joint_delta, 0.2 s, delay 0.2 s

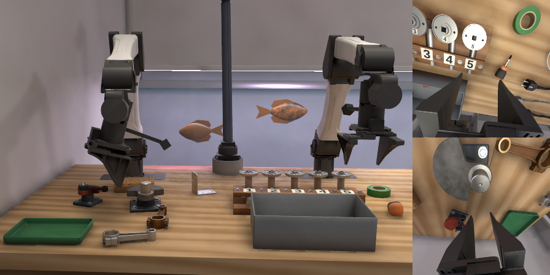R joints 2 13 98 65 106 73, 395 -295 79, 8 -27 -96, 95 32 -2, 36. L joints 0 25 72 83 89 -2, 399 297 128, 0 -1 -100, 4 100 -1, 75. Camera 1541 -118 387, -98 3 -17, 3 100 0

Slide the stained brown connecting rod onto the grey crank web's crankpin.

R563552450444476282500
